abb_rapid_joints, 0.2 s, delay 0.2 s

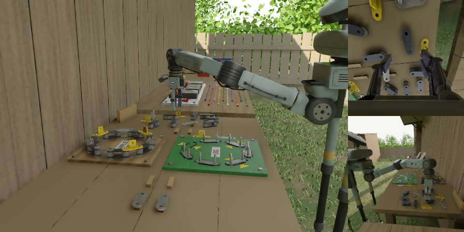R joints -5 112 97 55 68 97 -41, 818 -256 76, 0 0 -100, -15 -99 0, 69. Torso joints 576. Base. Camera 642 1259 412, 12 -96 -25, -99 -12 0
MoveAbsJ [-5.1,111.7,96.7,55.0,68.5,97.0,-41.3], vmax, fine, tool0;
g_MoveTo 69.4;
Set_torso [576.2];
Set_base [0.0,0.0,0.0];

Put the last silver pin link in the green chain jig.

Set_base [26.1,-37.1,1.9];
